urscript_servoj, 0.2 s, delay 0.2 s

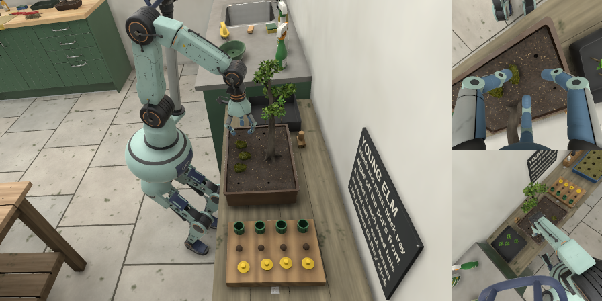R joints -9 -6 121 -2 53 -43, 335 55 150, 1 0 -100, 60 80 1, 57, tips 0 -37 147, 32 18 147, -32 18 147. Torso joints 160. Base. Camera 772 -783 911, -39 62 -68, 89 43 -12
servoj([-0.1634, -0.0963, 2.1055, -0.0364, 0.9319, -0.7499])
rq_move(153)
set_thumb([0.000, -0.037, 0.147])
set_index([0.032, 0.018, 0.147])
set_middle([-0.032, 0.018, 0.147])
set_torso([0.160])
set_base([0.000, 0.000, 0.0000])

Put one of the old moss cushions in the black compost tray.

servoj([-0.0888, -0.1109, 2.1235, -0.0299, 0.9286, -0.8265])
set_index([0.032, 0.019, 0.147])
set_middle([-0.031, 0.018, 0.147])
